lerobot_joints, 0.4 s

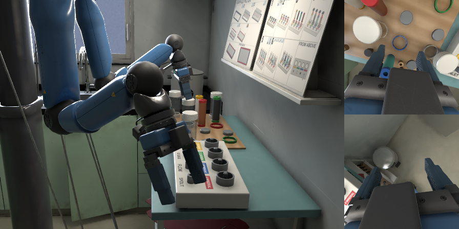R joints 42 -5 127 -1 -93 1, 377 -487 177, 34 -32 -88, -68 -73 0, 94. L joints 10 3 123 0 -111 -3, 468 285 186, 26 5 -96, 13 -99 -2, 68. Torso joints 800. Base. Camera 310 -1028 486, 7 96 -28, 100 -7 2
{"right_j1.pos": 42.1, "right_j2.pos": -4.9, "right_j3.pos": 126.5, "right_j4.pos": -0.5, "right_j5.pos": -93.5, "right_j6.pos": 0.6, "right_grip.pos": 100, "left_j1.pos": 10.3, "left_j2.pos": 3.1, "left_j3.pos": 122.9, "left_j4.pos": 0.0, "left_j5.pos": -110.7, "left_j6.pos": -3.1, "left_grip.pos": 72, "t1.pos": 800.5, "forward.pos": 0.0, "left.pos": 0.0, "turn_left.pos": 0.0}

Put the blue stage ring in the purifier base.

{"right_j1.pos": 42.2, "right_j2.pos": -4.8, "right_j3.pos": 126.2, "right_j4.pos": -0.4, "right_j5.pos": -93.4, "right_j6.pos": 0.5, "right_grip.pos": 100, "left_j1.pos": 9.7, "left_j2.pos": 3.6, "left_j3.pos": 109.3, "left_j4.pos": -0.3, "left_j5.pos": -106.0, "left_j6.pos": -2.5, "left_grip.pos": 72, "t1.pos": 800.4, "forward.pos": 0.0, "left.pos": 0.0, "turn_left.pos": 0.0}
